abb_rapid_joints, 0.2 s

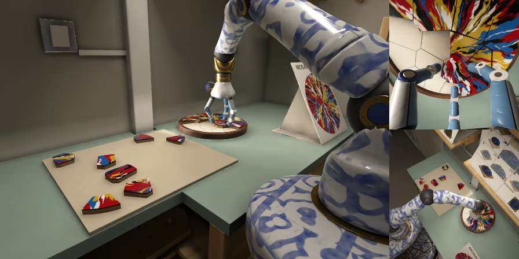R joints 9 51 -30 72 25 64 87, 575 -252 45, -1 -2 -100, -61 -79 2, 60, tips 0 -37 147, 34 20 147, -32 20 147. Torso joints 522. Base. Camera 29 421 294, 68 -66 -32, -69 -72 1
MoveAbsJ [8.7,51.1,-30.2,71.5,24.6,63.7,87.3], vmax, fine, tool0;
g_MoveTo 59.6;
Set_thumb [0.0,-36.7,147.0];
Set_index [33.5,19.6,147.1];
Set_middle [-32.3,19.7,147.0];
Set_torso [521.9];
Set_base [0.0,0.0,0.0];

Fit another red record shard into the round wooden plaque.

g_MoveTo 65.8;
Set_thumb [0.0,-40.6,146.9];
Set_index [35.8,21.2,147.0];
Set_middle [-35.7,21.5,147.0];
Set_base [0.0,0.2,0.0];
